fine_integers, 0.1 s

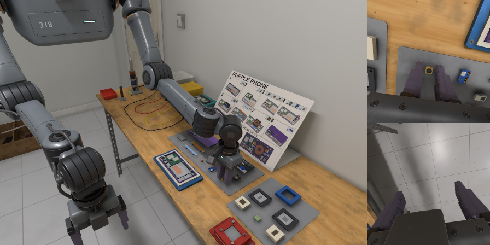R 598 -103 99, 0 0 -100, 0 -100 0, 94. L 561 323 25, 0 0 -100, -100 -5 0, 25. Base. Camera 973 -103 603, -73 45 -52, 53 85 -1
59838,-10260,9927,-31415,2,2,9400,56132,32336,2479,-22741,21671,-10,2525,0,0,0

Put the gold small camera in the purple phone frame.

59839,-10265,9929,-31415,2,1,9400,56113,32345,2447,-22744,21676,-2,925,-8,9,0
